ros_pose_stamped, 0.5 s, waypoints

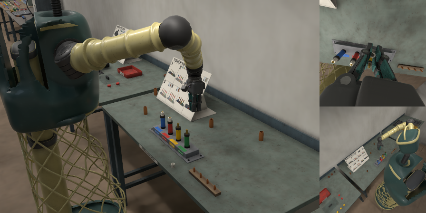R 627 -257 194, 1 0 -100, 4 -100 0, 12. Base. Camera -44 -1700 957, 29 86 -43, 94 -34 -5
pose: {position: {x: 0.6273, y: -0.2567, z: 0.1938}, orientation: {x: 1.000, y: 0.022, z: 0.003, w: 0.000}}
gripper: {position: 0.0119}
base: {forward: 0.0000, left: 0.0000, turn_left: 0.000}

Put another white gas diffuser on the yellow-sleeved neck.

pose: {position: {x: 0.5289, y: -0.2753, z: 0.1869}, orientation: {x: 1.000, y: 0.022, z: 0.000, w: 0.001}}
gripper: {position: 0.0074}
